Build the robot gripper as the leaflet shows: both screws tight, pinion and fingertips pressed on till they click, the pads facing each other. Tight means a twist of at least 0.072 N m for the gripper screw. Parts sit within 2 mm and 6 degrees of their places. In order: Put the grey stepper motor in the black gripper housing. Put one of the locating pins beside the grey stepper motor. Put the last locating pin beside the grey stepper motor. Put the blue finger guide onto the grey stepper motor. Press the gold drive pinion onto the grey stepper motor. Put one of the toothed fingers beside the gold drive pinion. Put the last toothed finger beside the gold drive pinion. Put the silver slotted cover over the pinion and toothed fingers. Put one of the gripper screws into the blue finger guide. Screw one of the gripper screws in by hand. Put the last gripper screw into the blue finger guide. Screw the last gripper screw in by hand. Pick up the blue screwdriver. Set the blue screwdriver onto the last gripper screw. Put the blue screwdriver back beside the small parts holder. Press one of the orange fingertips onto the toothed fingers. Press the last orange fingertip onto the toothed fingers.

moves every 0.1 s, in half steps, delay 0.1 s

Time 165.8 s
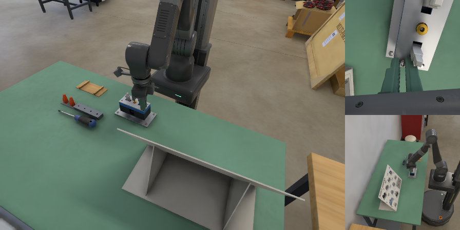C546 R483633388502600500518500598007e510494425

R502500501502610501500
R502500501502610501500
R500500500500612500500
R500500500500612500500
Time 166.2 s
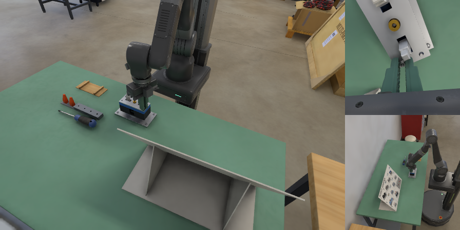C546 R483633389501600500584499554007e510494425

R500500500502612501500
R500500500502604501510
R500500500500566500505
hold
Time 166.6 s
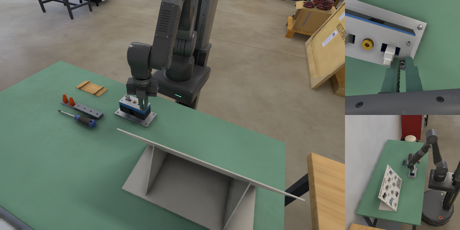C546 R483633389500600500598500480007e510494425

hold
hold
R500498503
hold
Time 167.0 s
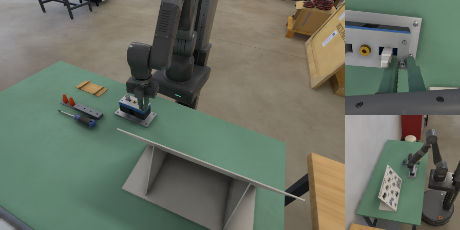C546 R483633388500600500597500476012e510494425

hold
hold
R502500501499454502500
R502500501499408502500
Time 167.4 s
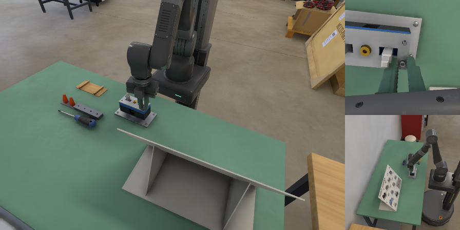C546 R483633388500600499599500489012e511494425

R500500503502390501500
R499500502502388501500
R500500500500388500500
R500498500500388500500
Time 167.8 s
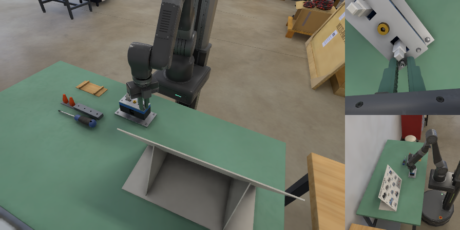C546 R483633388500600500575500566012e511494425

R499498502500388500500
R500500503500396500487
R502500501500436500500
R502500501500476500500
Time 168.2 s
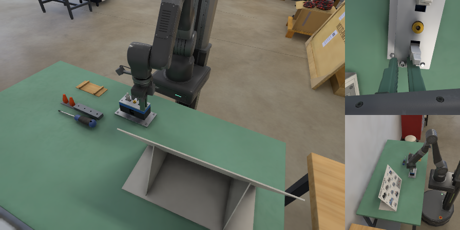C546 R483633388500600500516500599012e511494425

hold
hold
hold
R499500502500508500500
R499500502500548500500
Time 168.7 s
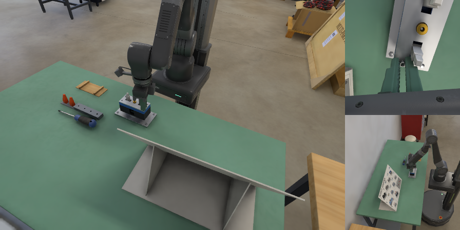C546 R483633388500600500514500599007e510494425

R499500502500590500500
R499500502500608500500
R499498502500610500500
R499498502500612500500
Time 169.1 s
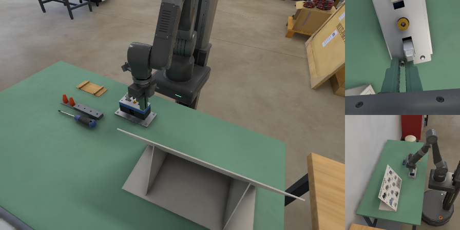C546 R483633388500600500571500570007e510494425

R499498502500612500500
R500498503500612500500
R500498503500604500510
R500498503500564500505
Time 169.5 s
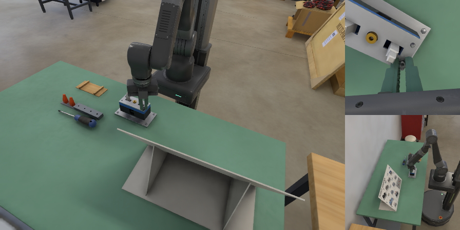C546 R483633388500600500600500495007e511494425

R500498503500524500500
hold
hold
hold
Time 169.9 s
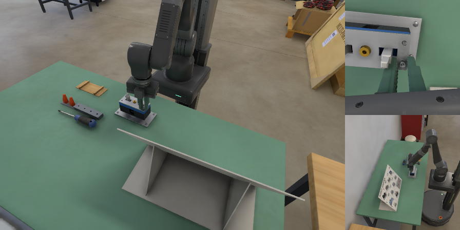C546 R483633389500600500597500475012e511494425

R500500500500492500500
R500500500500452500500
R500500500500412500500
R500500500500392500500
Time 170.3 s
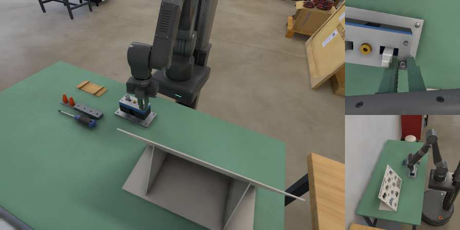C546 R483633389500600500600500499012e510494425

R502500501500388500500
R500498503499388502500
R499498502499388502500
R499498502500388500500
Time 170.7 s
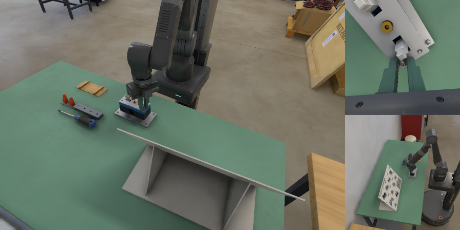C546 R483633389500600500568501573012e511494425

R500500500500396500487
R502500501500436500500
R502500501500476500500
hold
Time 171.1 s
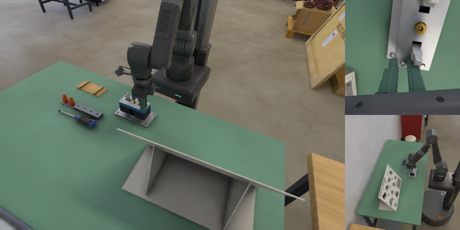C546 R483633388500600500514500599008e510494425

R502498501500508500500
R502498501500548500500
R502498501500588500500
R500498500500608500500
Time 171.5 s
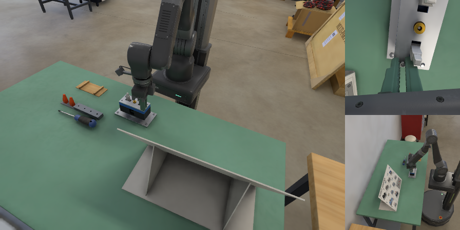C546 R483633388500600500537500593007e511494425

R500498500500612500500
R500498500500612500500
R500498500500612500500
R500498500500612500500
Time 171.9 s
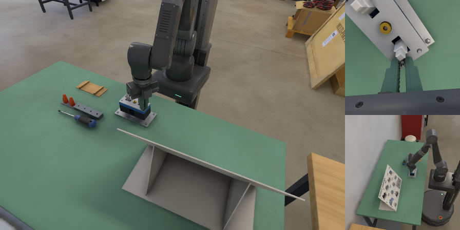C546 R483633389500600500594500535007e511494425

R500498500500604500510
R500498500498564499505
R500498500498524499500
hold
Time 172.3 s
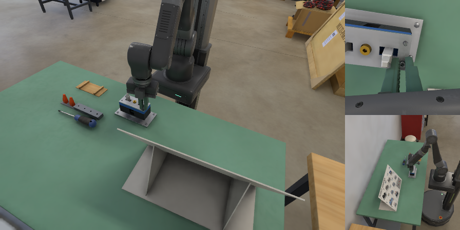C546 R483633389500600500597500476007e510494425

hold
R500500503
hold
hold
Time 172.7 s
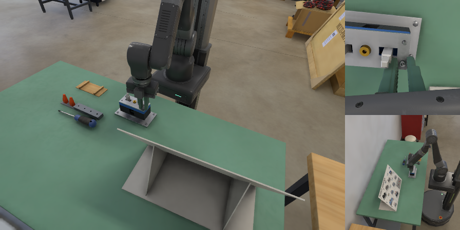C546 R483633388500600500597500475012e510494425

hold
R502498501499452502500
R502498501499406502500
R500500503502390501500
R499500502502390501500
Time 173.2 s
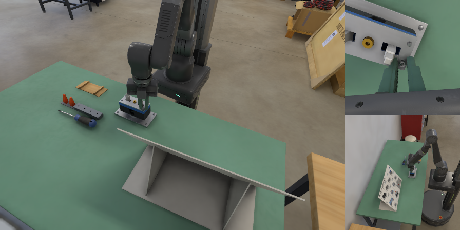C546 R483633389500600499598500520012e511494425

R500500500500388500500
R500498500500388500500
R499500502500388500500
R500500503500396500487
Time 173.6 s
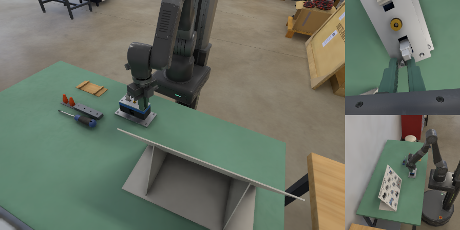C546 R483633388500600500551500586012e510494425

R502500501500434500500
R502498501
hold
R502498501500508500500
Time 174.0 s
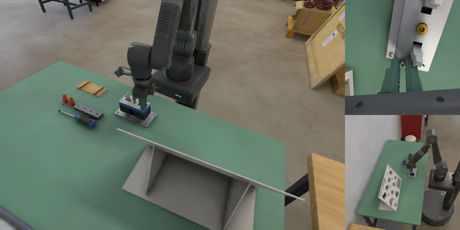C546 R483633388500600500514500599007e510494425

R502498501500546500500
R502498501500588500500
R502498501500608500500
R500498500500612500500
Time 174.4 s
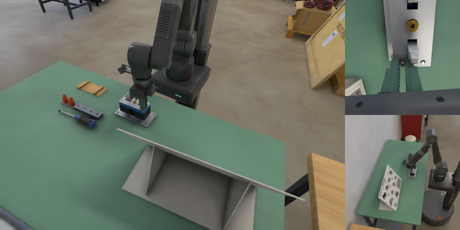C546 R483634389500600500555500584007e510494425

R500498500500612500500
R500498500500612500500
R500498500499612502500
R500498500499604502510
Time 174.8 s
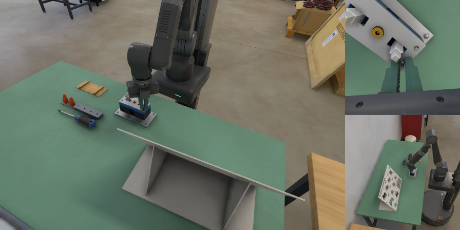C546 R483634389500600500599500515007e511494425

R500498500498564499505
R500498500498524499500
hold
hold
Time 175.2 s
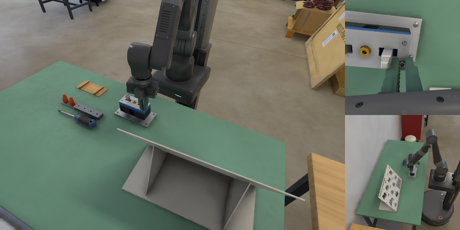C546 R483633388500600500597500475012e510494425

hold
R500500503500492500500
R500500503500452500500
R500500503500412500500
